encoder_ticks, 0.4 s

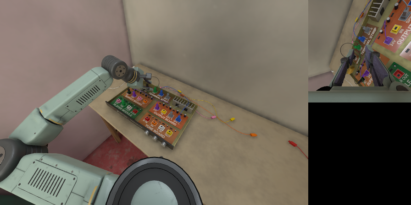R joints -82 89 74 123 82 62 59, 714 32 152, 49 -45 -75, -82 6 -58, 30. Torso joints 621. Base. Camera 234 0 548, 67 0 -75, 0 -100 0
1120,3060,2888,3450,2984,2757,2722,30,621,0,0,2048

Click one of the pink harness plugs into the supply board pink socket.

1238,3103,2877,3515,3011,2778,2977,30,621,0,0,2048
